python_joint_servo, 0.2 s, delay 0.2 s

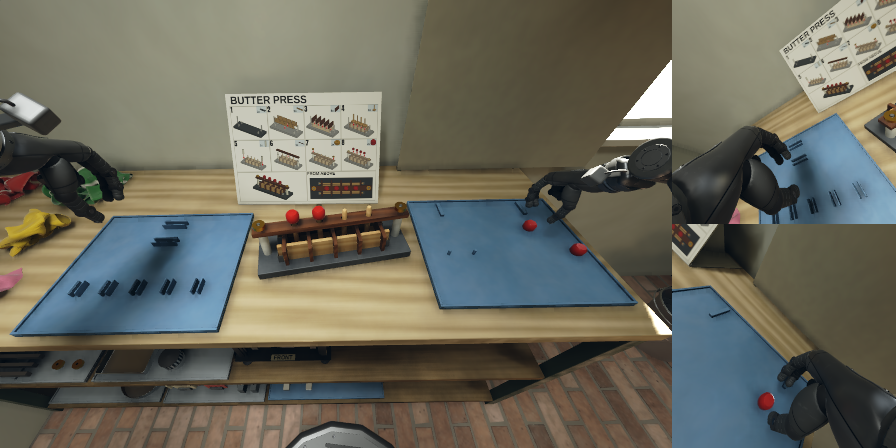R joints 96 56 -88 60 99 -54 -17, 649 -443 77, -1 0 -100, 96 29 -1, 44, tips 15 18 125, 24 76 126, 6 76 126, -10 40 66, -22 39 59. L joints 146 88 -107 120 80 -89 46, 418 414 238, 0 0 -100, -97 -26 0, 36, tips 15 -21 124, 24 -72 126, 7 -72 125, -10 -40 66, -21 -39 59. Torso joints 192. Base. Head 6 37. Camera 154 9 497, 69 8 -72, 10 -99 -2
right.servo_j([1.682, 0.985, -1.538, 1.043, 1.729, -0.941, -0.294])
right.gripper.move(0.044)
right.move_thumb(0.015, 0.018, 0.125)
right.move_index(0.024, 0.076, 0.126)
right.move_middle(0.006, 0.076, 0.126)
right.move_ring(-0.010, 0.040, 0.066)
right.move_little(-0.022, 0.039, 0.059)
left.servo_j([2.542, 1.528, -1.876, 2.102, 1.391, -1.552, 0.798])
left.gripper.move(0.036)
left.move_thumb(0.015, -0.021, 0.124)
left.move_index(0.024, -0.072, 0.126)
left.move_middle(0.007, -0.072, 0.125)
left.move_ring(-0.010, -0.040, 0.066)
left.move_little(-0.021, -0.039, 0.059)
torso.move(0.192)
base.move(0.000, 0.000, 0.000)
head.move(0.100, 0.648)

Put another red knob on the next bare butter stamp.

right.servo_j([1.638, 0.984, -1.532, 1.042, 1.727, -0.900, -0.302])
right.move_thumb(0.015, 0.017, 0.125)
right.move_ring(-0.010, 0.040, 0.065)
right.move_little(-0.021, 0.039, 0.060)
left.move_index(0.024, -0.073, 0.126)
left.move_middle(0.007, -0.073, 0.125)
